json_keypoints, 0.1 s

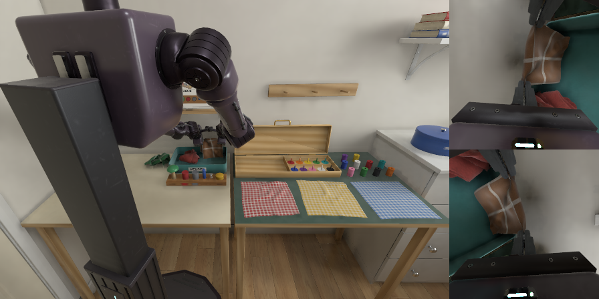R 698 -29 937, 69 32 -64, 66 9 75, 2. L 660 88 934, 75 13 -65, -59 -31 -75, 2. Base. Camera -366 -422 1482, 83 29 -48, 32 -95 -2
{"right": {"points": [615.1, -68.0, 1014.6, 691.0, -30.4, 928.9, 705.7, -28.5, 945.6]}, "left": {"points": [570.0, 72.1, 1011.8, 653.3, 84.7, 925.6, 666.4, 91.7, 942.3]}, "base": [0.0, 0.0, 0.000]}

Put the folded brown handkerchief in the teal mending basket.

{"right": {"points": [603.7, -69.2, 1009.8, 678.2, -33.3, 922.2, 692.7, -31.1, 938.0]}, "left": {"points": [558.3, 72.8, 1006.8, 641.3, 82.9, 920.2, 653.5, 89.4, 934.9]}}
